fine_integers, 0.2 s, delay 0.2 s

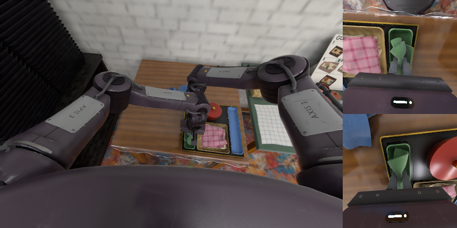R 536 -95 746, -7 0 -100, -8 -100 0, 13. L 403 -86 744, 7 0 -100, 12 99 1, 12. Base. Head 3 60. Camera 124 2 1433, 50 3 -87, 5 -100 0
53555,-9480,74550,-31356,1265,1029,1299,40263,-8572,74387,1801,30683,59,1207,0,0,0,512,10461

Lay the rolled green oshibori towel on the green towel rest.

53487,-9459,74551,-31364,1238,1035,1100,40233,-8451,74327,1779,30677,40,1027,0,24,-3,512,10459
